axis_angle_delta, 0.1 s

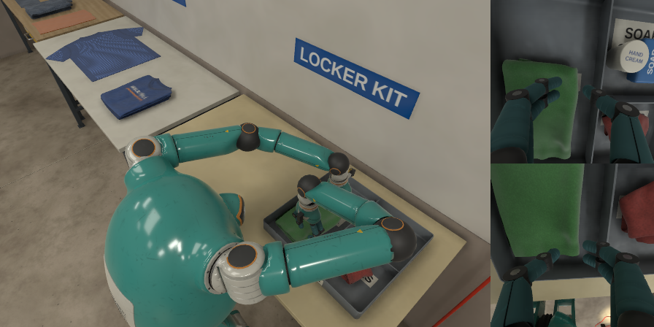R 378 -137 890, 6 -4 -100, 1 -100 5, 34, tips 0 -27 145, 12 23 146, -12 24 146. L 552 -143 891, 21 -10 -97, -1 -99 10, 32, tips 0 24 145, 12 -23 146, -12 -27 147. Base. Camera -154 -494 1856, 43 55 -72, 77 -64 -3

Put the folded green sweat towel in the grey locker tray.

right position: 0.0 1.4 4.8; rotation: 0.64 0.77 -0.05 0.7; gripper: 3.1; thumb: 0.0 0.2 -0.1; index: 0.0 0.0 0.0; middle: 0.0 0.0 0.0
left position: 0.0 1.4 4.8; rotation: 0.40 0.91 0.00 2.7; gripper: 3.0; thumb: 0.0 0.0 0.0; index: 0.0 -0.1 0.0; middle: 0.0 0.3 0.0
base: 0.0 0.0 0.0
